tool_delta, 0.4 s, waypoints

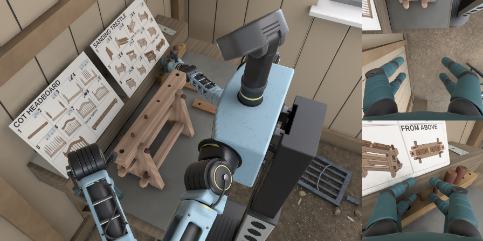R -81 1108 1229, -54 34 77, 82 0 57, 26, tips 19 -21 131, 19 21 131, -19 21 131, -19 -21 131. L -224 807 345, -9 99 5, 89 10 -45, 72, tips 19 44 131, 19 -44 131, -19 -44 131, -19 44 131. Base. Camera 1201, 0 80 60, 100 0 0

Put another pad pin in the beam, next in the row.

R502500501500500500485t500509500i500492500m500493500r500508500 L500500500500500500501t500500500i500500500m500500500r500501500
